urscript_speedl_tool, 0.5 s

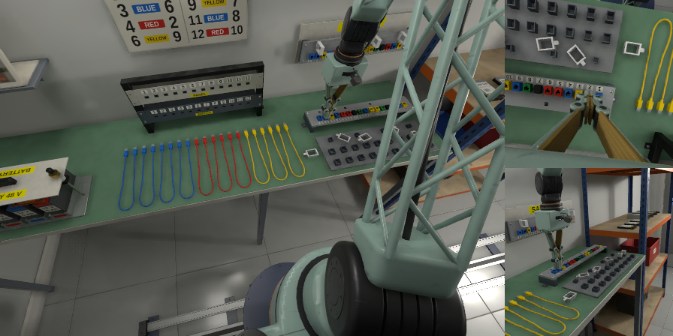R 309 657 702, -1 100 0, -98 -1 -21, 0. Base. Camera 1579, 0 84 55, 100 0 0

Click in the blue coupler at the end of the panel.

speedl(in_tool([-0.001, 0.000, -0.027, 0.00, 0.00, 0.00]), a=5)
rq_move(255)
set_base([0.000, 0.000, 0.000])
